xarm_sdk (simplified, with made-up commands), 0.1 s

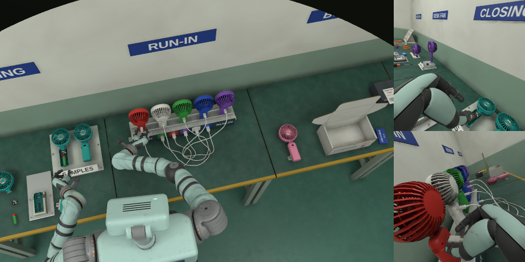R 578 -40 167, 93 -11 -34, -13 -99 -5, 14, tips 13 20 105, 13 58 105, 6 36 63. L 402 310 277, 78 -25 -58, -29 -96 1, 11, tips 13 -23 104, 13 -56 106, 5 -36 62. Base. Camera -224 -93 1894, 39 -11 -91, -22 -97 2
right.set_servo_cartesian([578.3, -40.1, 167.3, -172.5, -69.7, -14.5])
right.set_gripper_position(151)
right.move_thumb(13.1, 20.3, 104.7)
right.move_index(12.6, 58.2, 105.3)
right.move_middle(5.5, 36.2, 62.7)
left.set_servo_cartesian([402.5, 310.4, 276.5, 178.8, -54.4, -16.1])
left.set_gripper_position(116)
left.move_thumb(12.7, -22.7, 104.4)
left.move_index(12.7, -56.2, 105.8)
left.move_middle(5.4, -36.5, 62.4)
base.move(0.0, 0.0, 0.0)

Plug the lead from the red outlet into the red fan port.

right.set_servo_cartesian([566.5, -40.8, 163.1, -178.2, -76.4, -4.9])
right.set_gripper_position(128)
right.move_thumb(12.9, 21.4, 105.1)
right.move_index(12.5, 57.2, 105.6)
right.move_middle(5.5, 36.6, 63.0)
left.set_servo_cartesian([402.1, 310.1, 276.7, 178.8, -54.5, -16.2])
left.set_gripper_position(117)
left.move_thumb(12.5, -23.0, 104.5)
left.move_index(12.6, -55.8, 105.0)
left.move_middle(5.4, -36.6, 62.6)
base.move(-0.2, 0.0, 0.0)
